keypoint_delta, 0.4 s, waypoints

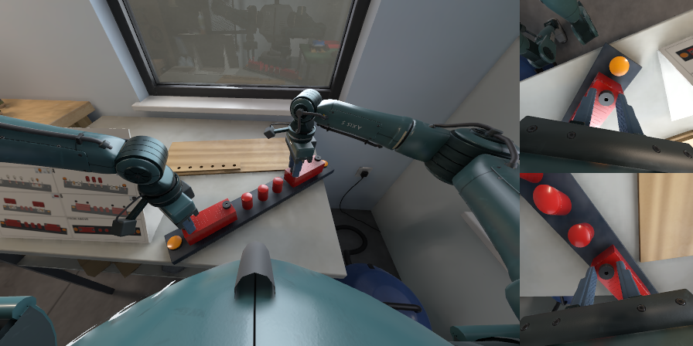R 110 392 400, 0 100 0, -14 0 99, 32. L -183 392 207, 0 100 0, -79 0 62, 32. Base. Head -1 46. Camera 474, 0 72 70, 100 0 0

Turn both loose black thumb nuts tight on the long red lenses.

R500499500539501526462501473 L501500500488501454507501546 B500500500
